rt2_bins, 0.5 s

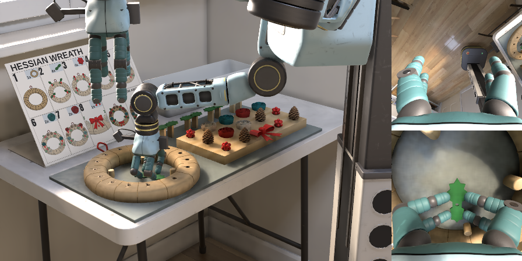R 394 -235 3, 0 0 -100, -31 -95 0, 20, tips 19 -17 109, 19 19 109, -19 18 109, -19 -18 109. L 427 307 442, 0 0 -100, 0 -100 0, 112, tips 19 66 131, 19 -66 131, -19 -66 131, -19 66 131. Base. Camera 341 1297 754, -4 -93 -37, -100 5 -1

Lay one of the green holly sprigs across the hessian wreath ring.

0 128 128 146 128 128 128 243 128 128 128 128 128 128 128 128 128 128 128 128 128 128 128 128 128 128 0 128 128 128 128 128 128 128 128 128 128 128 128 128 128 128
